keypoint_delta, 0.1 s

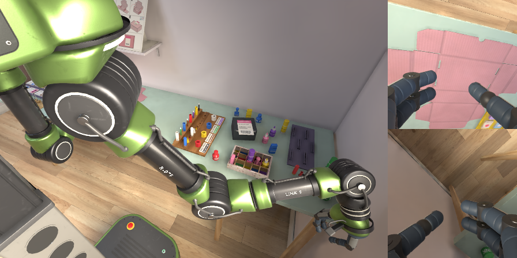R 397 651 244, -4 100 9, -48 -10 87, 21, tips 0 -20 145, 12 19 146, -12 18 146. L -544 595 886, -10 96 27, -95 -17 27, 39, tips 0 29 145, 12 -27 146, -12 -27 146. Base. Camera 792, -1 67 74, 100 1 0

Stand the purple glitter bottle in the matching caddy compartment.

R501501504498499503502500495t500500500i500500500m500500500 L501502504496499500504501498t500500500i500500500m500500500 B535507528
